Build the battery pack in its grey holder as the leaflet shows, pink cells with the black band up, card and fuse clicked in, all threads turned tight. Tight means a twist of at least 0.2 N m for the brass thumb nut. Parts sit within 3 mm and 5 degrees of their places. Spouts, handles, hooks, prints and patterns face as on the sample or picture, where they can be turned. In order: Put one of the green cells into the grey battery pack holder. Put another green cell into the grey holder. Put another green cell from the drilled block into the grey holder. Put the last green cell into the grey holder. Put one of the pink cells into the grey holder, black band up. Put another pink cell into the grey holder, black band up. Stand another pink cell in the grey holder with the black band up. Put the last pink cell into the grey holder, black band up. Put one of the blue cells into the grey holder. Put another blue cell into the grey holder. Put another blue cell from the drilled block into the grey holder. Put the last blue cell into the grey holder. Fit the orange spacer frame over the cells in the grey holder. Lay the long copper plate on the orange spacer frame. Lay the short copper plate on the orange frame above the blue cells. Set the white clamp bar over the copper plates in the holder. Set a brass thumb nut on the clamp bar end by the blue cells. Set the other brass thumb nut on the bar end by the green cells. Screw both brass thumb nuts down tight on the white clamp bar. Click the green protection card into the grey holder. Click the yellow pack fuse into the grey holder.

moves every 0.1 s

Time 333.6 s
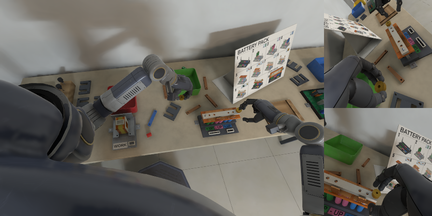C562 R590640318474594521495477597034t515522624i523571625m506571625r490540566l479539559e593614208 L521638339500600500404500473018t515469624i524437625m506436625r490457556l478458551e432617302 E522562

L499499500
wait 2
R499500500 L499500500
R498499500 L498500500
hold
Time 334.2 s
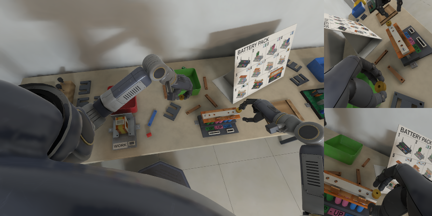C562 R590640319474594521495477597034t515522624i523571625m506571625r490540566l479539559e593614208 L521638339500600500404500473018t515469624i524437625m506436625r490457556l478458551e432617302 E522562

hold
R499500499
hold
B500497503
B500489509
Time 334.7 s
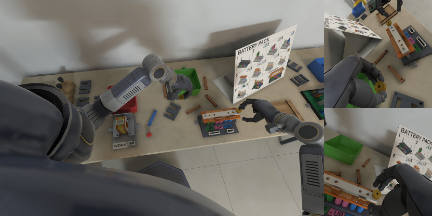C562 R590640319474594521495477597034t515522624i523571625m506571625r490540566l479539559e593614208 L521638339500600500404500473018t515469624i524437625m506436625r490457556l478458551e432617302 E522562

B499479517
B499470525
B500461532
B500454537
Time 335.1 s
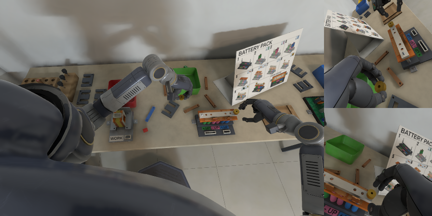C562 R590640319474594521495477597034t515522624i523571625m506571625r490540566l479539559e591614208 L522638339500600500404500473018t515469624i524437625m506436625r490457556l478458551e432617304 E522562

B500448542
B501444547
B501440550
B501438552
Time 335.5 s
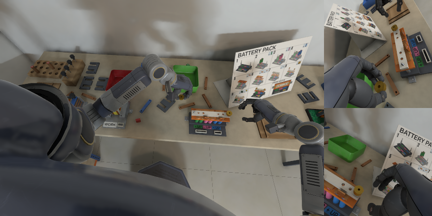C562 R590640319474594521495477597034t515522624i523571625m506571625r490540566l479539559e590614208 L521638339500600500404500473018t515469624i524437625m506436625r490457556l478458551e431617304 E522562

B501437552
B501438551
B500440550
L499499500500501500500 B500443547
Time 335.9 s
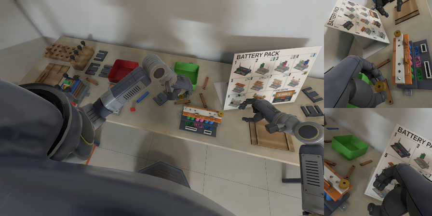C562 R589640319473594521495477597034t515522624i523571625m506571625r490540566l479539559e589614208 L521638339500600500404500473018t515469624i524437625m506436625r490457556l478458551e430617305 E522562

B501448543
L498500500500500500500 B501454538
B500461533
B499469526
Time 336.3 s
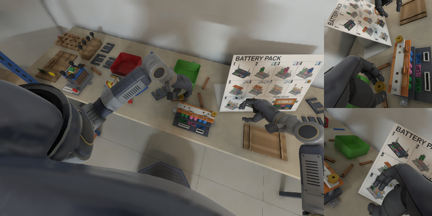C562 R589641319473594521495477597034t515522624i523571625m506571625r490540566l479539559e590614208 L520638339500600500404500473018t515469624i524437625m506436625r490457556l478458551e430616304 E522562

B500478518
Lt500489497i499507498 B500487511
hold
hold
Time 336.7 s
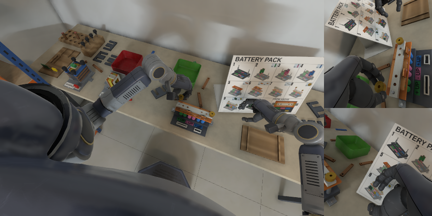C562 R589640319473594521495477597034t515522624i523571625m506571625r490540566l479539559e592614209 L520638339500600500404500473018t515469624i524437625m506436625r490457556l478458551e431617302 E522562

hold
hold
hold
R493500499499498498500 L502509498
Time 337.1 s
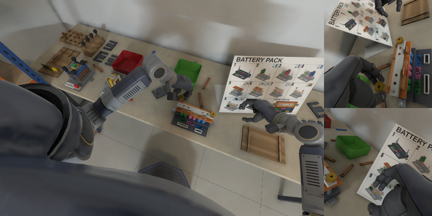C562 R589640319474594521495477597034t515522624i523571625m506571625r490540566l479539559e593614208 L521638339500600500404500473018t515469624i524437625m506436625r490457556l478458551e432616302 E522562

R483501501497496496500 L501519498
R473502504495494493500 L500521498
R465502505494492491500 L500517498
R460502505494490490500 L499509499
